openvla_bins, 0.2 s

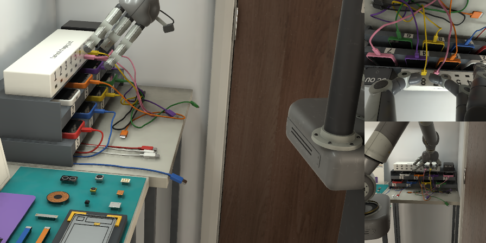R -190 -188 1424, -66 69 30, -4 37 -93, 15, tips 0 -20 158, 30 117 164, 0 18 161, -30 116 164. Base. Camera 1415, 4 -92 -39

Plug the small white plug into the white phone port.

150 122 118 120 164 109 24 128 128 128 128 130 127 128 128 128 128 130 126 128 128 128
